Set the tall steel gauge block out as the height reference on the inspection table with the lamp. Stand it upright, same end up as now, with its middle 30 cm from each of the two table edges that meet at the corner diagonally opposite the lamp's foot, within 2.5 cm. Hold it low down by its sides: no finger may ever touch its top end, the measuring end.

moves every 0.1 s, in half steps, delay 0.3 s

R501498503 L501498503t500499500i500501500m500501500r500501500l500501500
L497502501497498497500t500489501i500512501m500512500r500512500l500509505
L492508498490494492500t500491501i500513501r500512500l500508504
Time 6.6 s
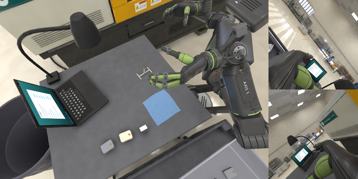C562 R546616415446509416417476551096t515488623i521606624m504606625r487607622l472604602e585659506 L512583316408502539539496592096t515512623i521394624m504394625r487393622l472396602e592629268

L485516493483490488500t500493501i500506500m500511500r500510500
L478524489478486484500t500495500i500503500r500504500l501504502
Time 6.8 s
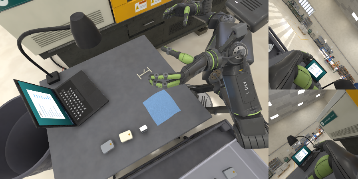C562 R546616415446509416417476551096t515488623i521606624m504606625r487607622l472604602e585659506 L512583316408502539539496592096t515511623i521396625m504395625r487394622l472397603e592629268

L473530485475486481500t500490501i500504501m500501500
L474532483475486481500t500497500i500502500m500501500
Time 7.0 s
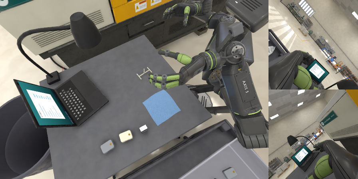C562 R546616415446509416417476551096t515488623i521606624m504606625r487607622l472604602e586659506 L511585315407507536536499593082t515503624i521407625m504405625r487404622l472404607e592628268

L475534481474486483500t500493501i500505500m500503500
L473536481472488482500t500503500i500499500m500501500
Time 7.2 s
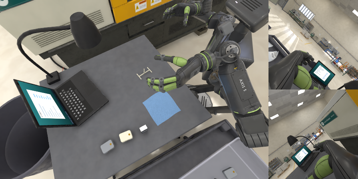C562 R546616415446509416417476551096t515488623i521606624m504606625r487607622l472604602e585659506 L507590313406519529530507595076t515498625i521408626m504408625r488407622l473407608e592625269

L474540477470490482500i500498500m500499500
L473544472470490482500t500504499
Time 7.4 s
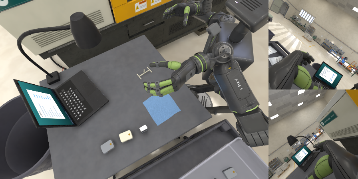C562 R545616415446509416417476551096t515488623i521606624m504606625r487607622l472604602e585659506 L505593311406526523527513595073t515496625i521409626m504408625r488407622l473406608e592624270

L473552468471494484500
L474560462470498484500
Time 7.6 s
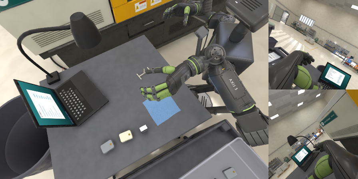C562 R545616415446509416417476551096t515488623i521606624m504606625r487607622l472604602e585659506 L502598308407535516524521595072t515496625i521410626m504409625r488407622l473406608e592623270

L480560458473502485500e488566477
L486554460481506487500e494570479
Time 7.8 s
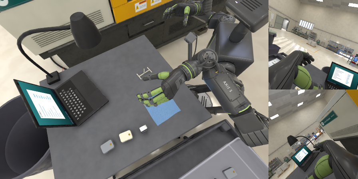C562 R546616415446509416417476551096t515488623i521606624m504606625r487607622l472604602e585659506 L498605303410544507523533592076t515498624i521408626m504408625r488407622l473406608e591626269

L491548463485508489500e520548483
L493550462489512490500e562508491
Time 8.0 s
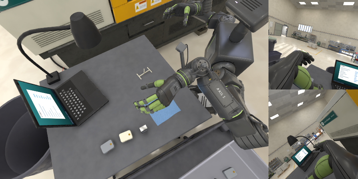C562 R545616415446509416417476551096t515488623i521606624m504606625r487607622l472604602e586659506 L496612298413549503526541588076t515499624i521408626m504408625r488407622l473406608e589633267

L500556454494516487500e590492494
L505560447498520487500e594498497
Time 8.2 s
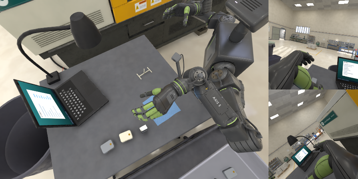C562 R545616414446509416417476551096t515488623i521606624m504606625r487607622l472604602e586659506 L494618293415553503531545584076t515499624i521408626m504408625r488407622l473406608e591639265

L508562442504524487500e587502503
L511562440511528485500
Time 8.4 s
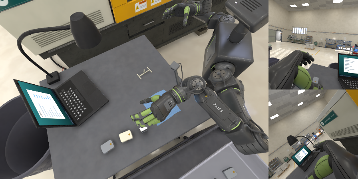C562 R545616415446509416417476551096t515488623i521606624m504606625r487607622l472604602e586659506 L494625288418557506538546580076t515499624i521408626m504408625r488407622l473406608e600639264

L514556446516528484500
L516548451517526487500
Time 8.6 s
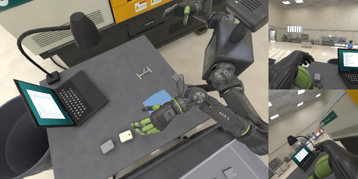C562 R546616415446509416417476551096t515488623i521606624m504606625r487607622l472604602e586659506 L495632282422561515548542577076t515499624i521408626m504408625r488407622l473406608e610639264

L517540455517526487500
L516536457520524485500
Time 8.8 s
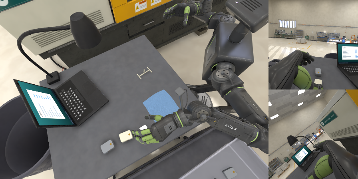C562 R546616415446509416417476551096t515488623i521606624m504606625r487607622l472604602e586659506 L496637277427564524556536575076t515499624i521408626m504408625r488407622l473406608e614639265

L517536461521522486500
L515534467521522486500
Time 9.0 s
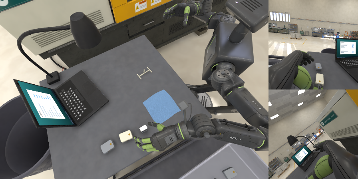C562 R546616415446509416417476551096t515488623i521606624m504606625r487607622l472604602e586659506 L499643271434565538567526570076t515499624i521408626m504408625r488407622l473406608e620640266

L513528473519522487500
L513522479516518489500
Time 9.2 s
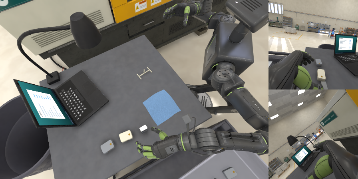C562 R546616415446509416417476551096t515488623i521606624m504606625r487607622l472604602e586659506 L500646268440565546572519567076t515499624i521408626m504408625r488407622l473406608e620642265

L511516485511512491500
L507510492509508492500
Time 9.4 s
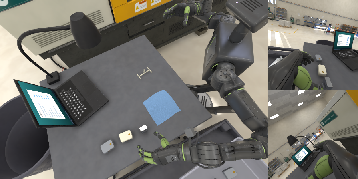C562 R546616414446509416417476551096t515488623i521606624m504606625r487607622l472604602e586659506 L502651263449563558579508560076t515499624i521408626m504408625r488407622l473406608e617649263

L503502497
hold
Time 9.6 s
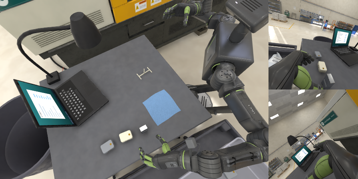C562 R546616414446509416417476551096t515488623i521606624m504606625r487607622l472604602e586659506 L504653261454562564582503557076t515499624i521408626m504408625r488407622l473406608e616651263

L501498503
hold
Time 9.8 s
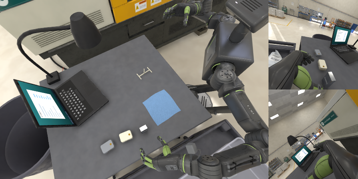C562 R546616415446509416417476551096t515488623i521606624m504606625r487607622l472604602e586659506 L504654261456561566583500555076t515499624i521408626m504408625r488407622l473406608e615651263

L499502508500502500500t500492500i500506500m500507500r500507500l500505502
L494516525500508500500t500487500i500511500m500512500r500512500l500510502
L487532546500514500500t500488500i500511500m500512500r500512500l500511501
L480546561500516500500t500499500i500499500m500501500r500505500l500505500
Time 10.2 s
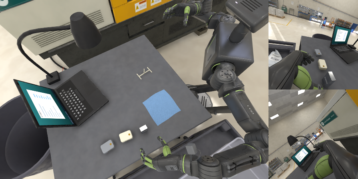C562 R546616415446509416417476551096t515488623i521606624m504606625r487607622l472604602e586659506 L504654261456561566583500555076t515499624i521408626m504408625r488407622l473406608e615651263

L476550566500512500500t501487498i500506499m500503499r500504500l500503499
L478542556500506500500t500497500i500504500m500503500l500502500
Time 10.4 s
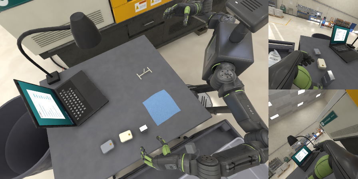C562 R546616415446509416417476551096t515488623i521606624m504606625r487607622l472604602e586659506 L504655263458561567585500553063t515492624i521414626m504414625r488413622l473412609e614652263

L482532542
L488520530t500491499i500506500m500503500
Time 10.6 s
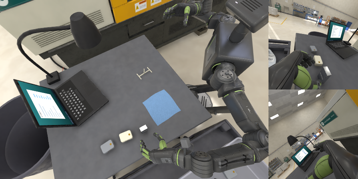C562 R546616415446509416417476551096t515488623i521606624m504606625r487607622l472604602e586659506 L501662271463561570588500547056t515488624i521416626m504418625r488419622l473418609e613654262

L494512519t500501500i500501500m500501500
hold
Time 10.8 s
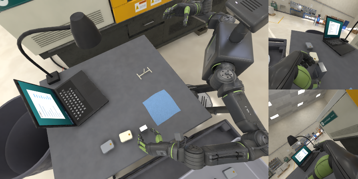C562 R546616415446509416417476551096t515488623i521606624m504606625r487607622l472604602e586659506 L499667277464561571589500545046t516482624i521422625m504421625r488421622l473419609e612654262

hold
hold
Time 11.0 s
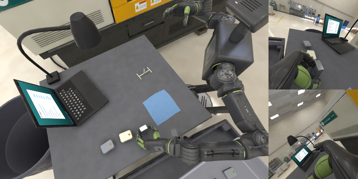C562 R546616415446509416417476551096t515488623i521606624m504606625r487607622l472604602e586659506 L498669280464561571589500545040t515478624i521424625m504422625r488421622l473420609e612653262

hold
L499498502
